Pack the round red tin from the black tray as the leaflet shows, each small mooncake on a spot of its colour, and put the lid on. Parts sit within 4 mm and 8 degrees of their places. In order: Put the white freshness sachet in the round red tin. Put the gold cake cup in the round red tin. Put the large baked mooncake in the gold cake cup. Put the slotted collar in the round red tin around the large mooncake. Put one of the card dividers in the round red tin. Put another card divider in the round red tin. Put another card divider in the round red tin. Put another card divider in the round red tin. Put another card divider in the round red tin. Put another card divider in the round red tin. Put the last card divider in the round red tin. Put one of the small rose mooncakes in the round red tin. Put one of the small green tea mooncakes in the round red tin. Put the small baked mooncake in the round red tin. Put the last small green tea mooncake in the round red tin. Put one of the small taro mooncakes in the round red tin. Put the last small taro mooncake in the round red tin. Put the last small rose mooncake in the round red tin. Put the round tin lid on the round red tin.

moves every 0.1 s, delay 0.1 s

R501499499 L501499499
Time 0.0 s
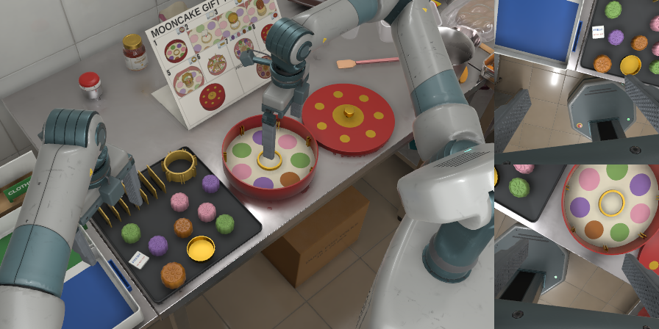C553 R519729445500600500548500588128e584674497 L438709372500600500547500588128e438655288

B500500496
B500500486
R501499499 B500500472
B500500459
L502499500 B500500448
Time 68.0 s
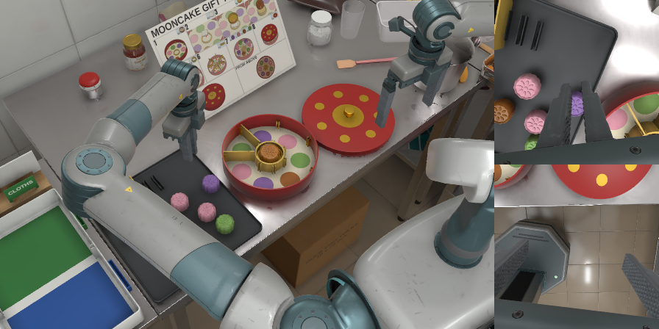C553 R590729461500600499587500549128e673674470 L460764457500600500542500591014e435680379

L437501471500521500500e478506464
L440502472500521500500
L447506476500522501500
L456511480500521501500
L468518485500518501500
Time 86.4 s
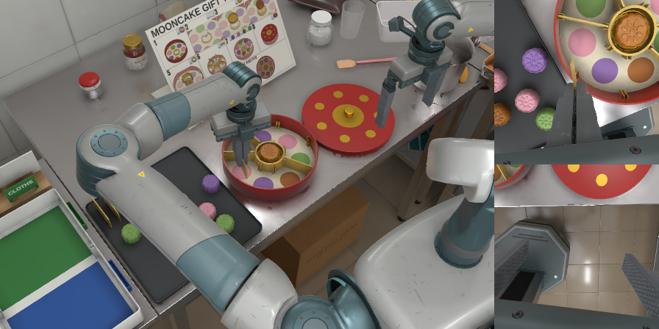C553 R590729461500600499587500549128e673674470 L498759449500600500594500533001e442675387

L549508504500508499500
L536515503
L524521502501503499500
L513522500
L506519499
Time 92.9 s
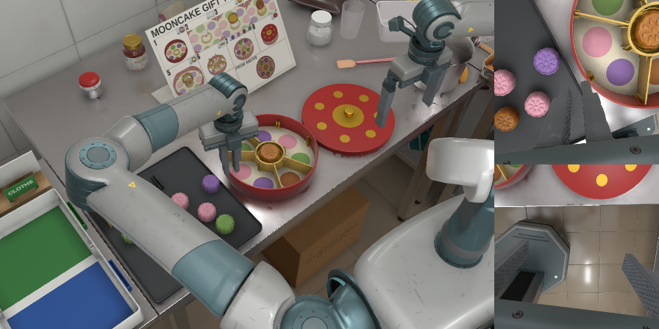C553 R590729461500600499587500549128e673674470 L485764446501600501593499536014e436678381

L427500486500491501500
L427499486500490501500
L427499486500490501500
L427499487500490500500
L427500487500491500500e487504473
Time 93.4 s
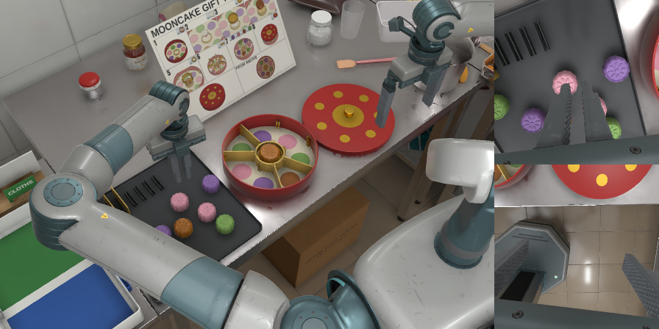C553 R590729461500600499587500549128e673674470 L456764441501600501588499548014e426680364

L428500487500491500500
L429501487500491501500
L436505488500491501500
L445510490500492501500
L459517492
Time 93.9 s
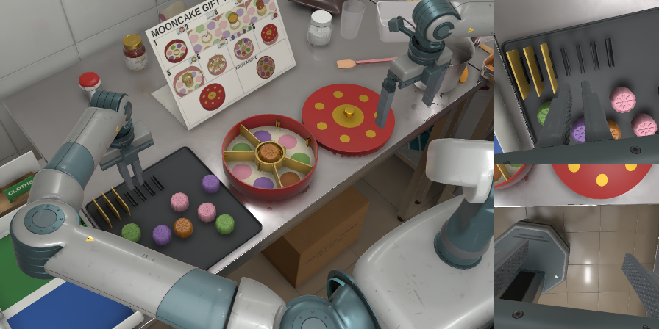C553 R590729461500600499587500549128e673674470 L428765437501600500581499559014e421683353

L472523494500496501500
L484525496
L493521498
L498514499
hold
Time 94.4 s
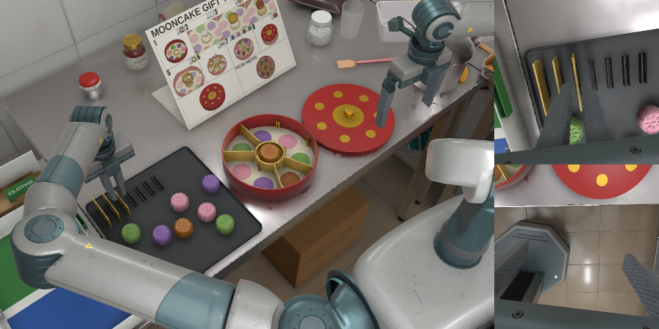C553 R590729461500600499587500549128e673674470 L418774435501600500578499562014e420688351

hold
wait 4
L501499500
L502499500
hold
hold
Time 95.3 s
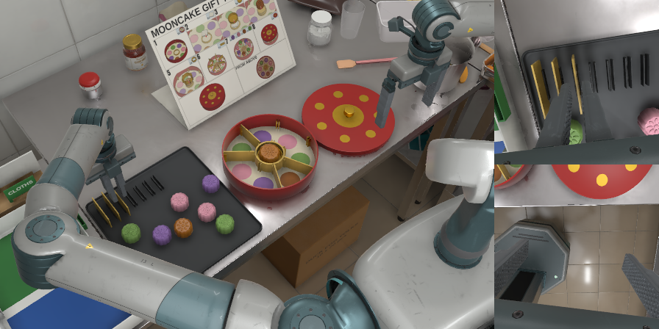C553 R590729461500600499587500549128e673674470 L418775435500600500578499562014e420689351

hold
hold
L500507499
L499515500
L499519500
L500518500
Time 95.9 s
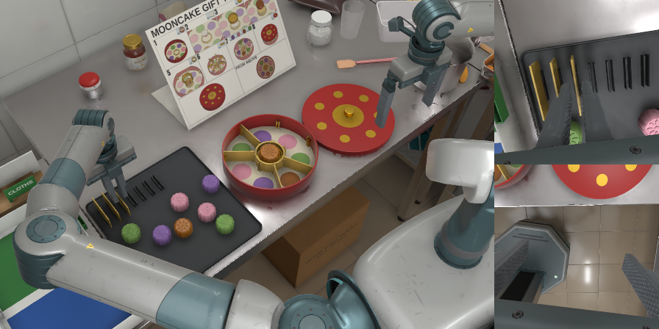C553 R590729461500600499587500549128e673674470 L418777435500600500578499562014e420690352

hold
L501506499
Le502498506
L501500499500500501486
hold
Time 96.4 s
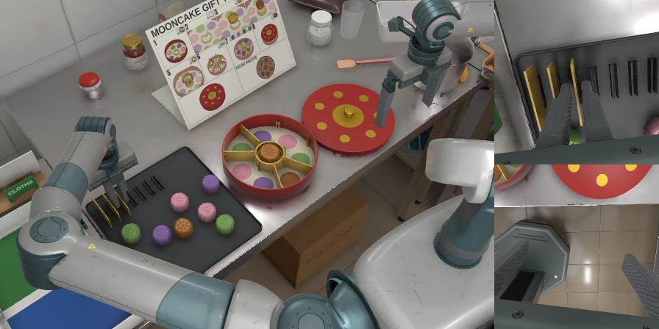C553 R590729461500600499587500549128e673674470 L418782436500600500578499562014e420692353

hold
L500499499500500500500
hold
hold
hold
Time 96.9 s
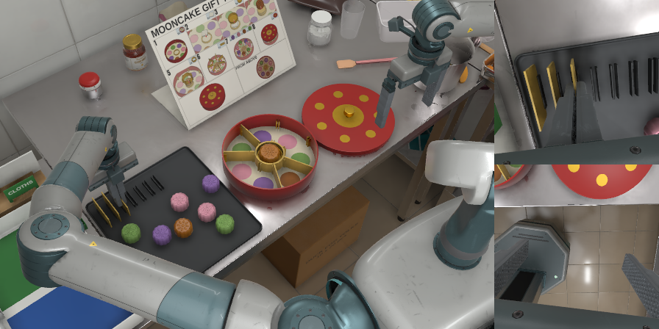C553 R590729461500600499587500549128e673675470 L418782436500600500578500562001e420691353

L501488499
L501476500
L502459500500499500500
L506449501500497500500
L517448505500493500500
L530456510500488500500
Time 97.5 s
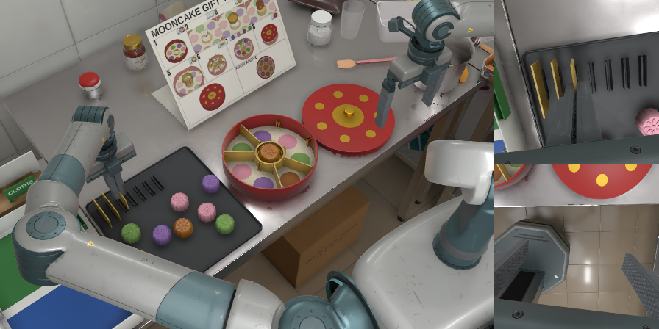C553 R590729461500600499587500549128e673675470 L419772436500600500578500563001e420686352

L545468517500483500500
L556480521500481500500
L563489524499480499500e516488534
L566494524500480499500
L567497525500479499500
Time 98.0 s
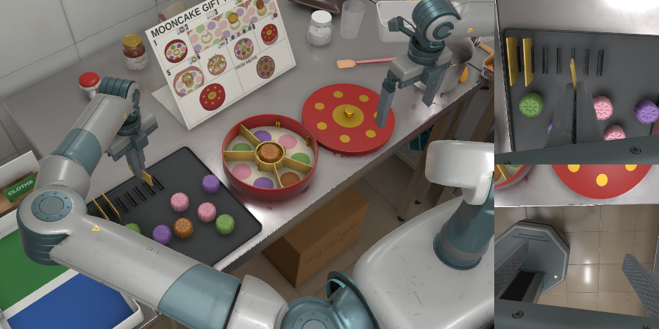C553 R590729461500600499587500549128e673675470 L436760443500600500562500578001e423679359

L567499524500479500500
L568499525500479500500
L568499525500479500500e530494545
L568499525500479499500e532494544
L567499525500480499500
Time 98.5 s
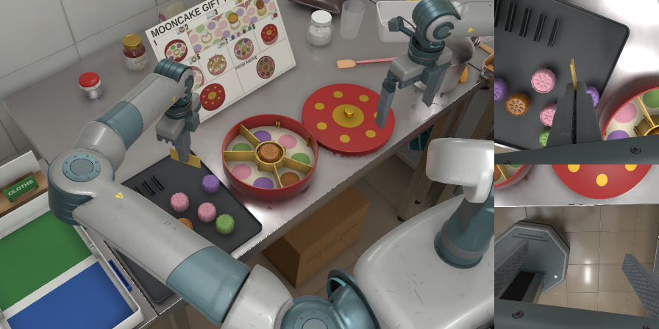C553 R590729461500600499587500549128e673674470 L463759453500600500537500593001e433676375

L567499524501480499500
L567499525501480500500
L567499524501479500500
L567499525500479500500
L567499524500479499500e548498540
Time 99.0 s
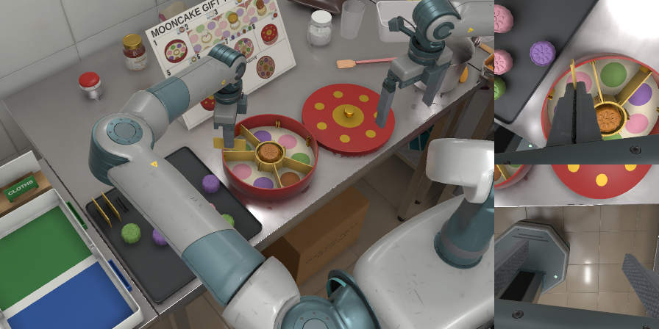C553 R590729461500600499587500549128e673674470 L490759464500600500508500600001e447674392

L566499525501479499500
L565498524501480500500
L564499523501480500500
L558503521501480500500
L549508518501480499500
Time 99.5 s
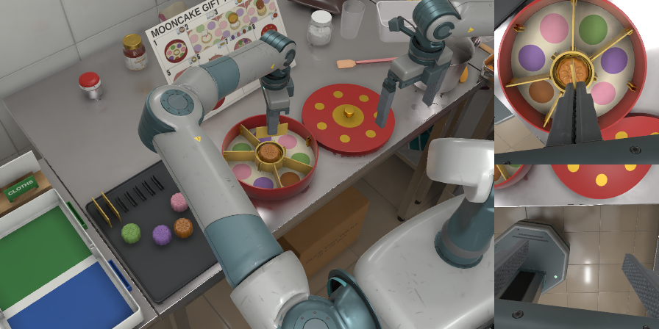C553 R590729461500600499587500549128e673674470 L517759475500600499479500598001e468673408

L537515513501482499500
L525520508501486499500
L514522504501491500500
L506520501
L502513499
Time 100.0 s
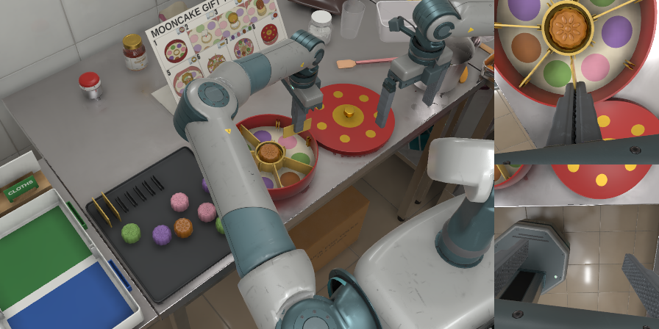C553 R590729461500600499587500549128e673674470 L532765480500600500457500590001e480678415

hold
hold
hold
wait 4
L498499498
hold
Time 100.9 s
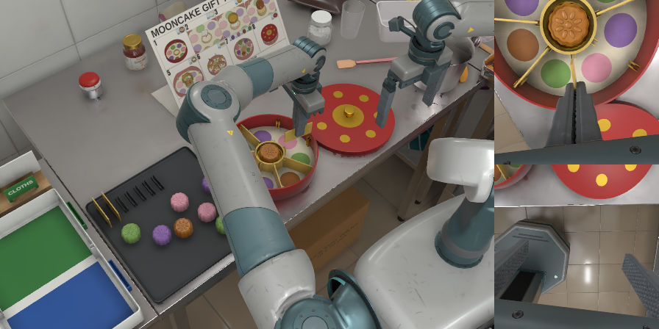C553 R590729461500600499587500549128e673674470 L532769481500600500456500590001e481680415

hold
hold
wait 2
L500501498
L499504498499500500500
L499506498
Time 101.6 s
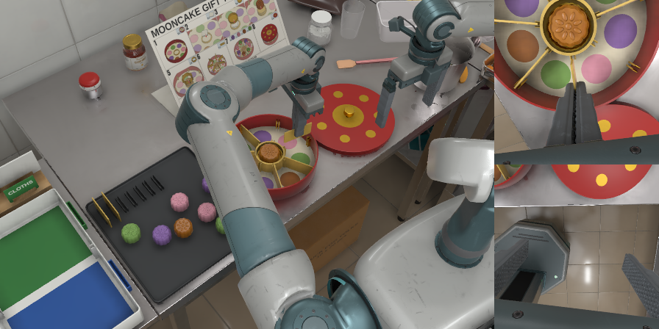C553 R590729461500600499587500549128e673674470 L532769480500600500456500590001e481680415

L500507499
L500506499
L501506499
L500506499
L500507499
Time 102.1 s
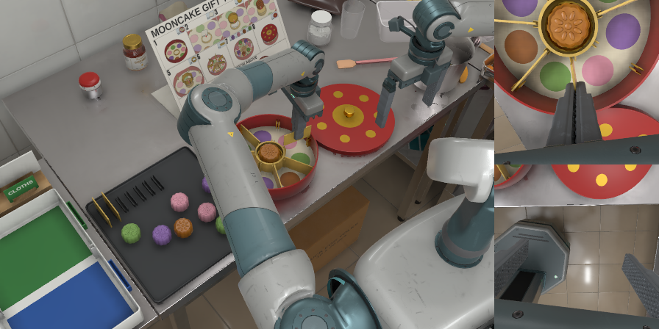C553 R590729461500600499587500549128e673674470 L532772480500600499456501590001e481682416

L500507499
L500507498
L500507498
L499507498
L499506499
